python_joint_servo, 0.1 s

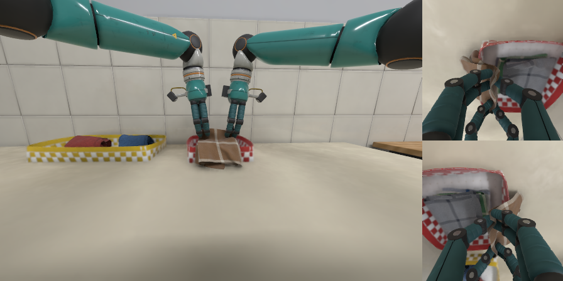R joints 108 45 -58 71 89 -95 -130, 617 -88 868, -1 15 -99, -100 0 1, 0, tips 0 -7 146, 12 5 147, -12 6 148. L joints 118 35 -73 63 -83 86 53, 615 -3 870, 0 -16 -99, 100 -1 0, 0, tips 0 8 143, 12 -8 144, -12 -8 145. Torso joints 360. Base. Head -3 12. Camera 185 -5 935, 98 -5 -21, -5 -100 0
right.servo_j([1.883, 0.778, -1.017, 1.240, 1.546, -1.655, -2.271])
right.gripper.move(0.000)
right.move_thumb(0.000, -0.007, 0.146)
right.move_index(0.012, 0.005, 0.147)
right.move_middle(-0.012, 0.006, 0.148)
left.servo_j([2.068, 0.610, -1.274, 1.093, -1.446, 1.507, 0.929])
left.gripper.move(0.000)
left.move_thumb(0.000, 0.008, 0.143)
left.move_index(0.012, -0.008, 0.144)
left.move_middle(-0.012, -0.008, 0.145)
torso.move(0.360)
base.move(0.000, 0.000, 0.000)
head.move(-0.051, 0.210)

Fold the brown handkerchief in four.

right.servo_j([1.891, 0.757, -1.021, 1.182, 1.532, -1.647, -2.309])
right.gripper.move(0.001)
right.move_thumb(0.000, 0.007, 0.139)
right.move_index(0.012, -0.005, 0.142)
right.move_middle(-0.012, -0.007, 0.142)
left.servo_j([2.071, 0.586, -1.277, 1.030, -1.453, 1.502, 0.888])
left.move_thumb(0.000, 0.001, 0.140)
left.move_index(0.012, -0.003, 0.142)
left.move_middle(-0.012, -0.002, 0.143)
